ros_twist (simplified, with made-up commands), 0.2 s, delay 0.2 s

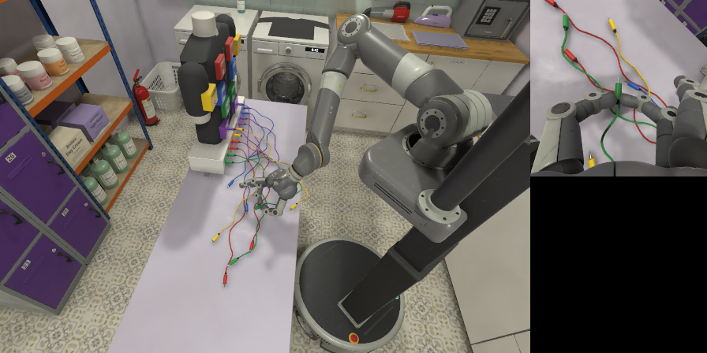R 346 359 62, 20 59 -78, 98 -10 18, 4, tips 0 -15 159, 30 99 175, 0 12 161, -30 101 174. Base. Camera -100 689 887, 51 -39 -76, -58 -82 3

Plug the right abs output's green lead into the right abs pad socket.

twist: {linear: {x: 0.207, y: -0.064, z: 0.123}, angular: {x: -0.08, y: -0.17, z: -0.27}}
gripper: {position: 0.001}
thumb: {thumb_x: 0.000, thumb_y: -0.006, thumb_z: 0.004}
index: {index_x: 0.000, index_y: 0.000, index_z: 0.000}
middle: {middle_x: 0.000, middle_y: 0.000, middle_z: 0.000}
ring: {ring_x: 0.000, ring_y: -0.014, ring_z: 0.004}
cmd_vel: {linear: {x: 0.000, y: 0.000}, angular: {z: 0.00}}
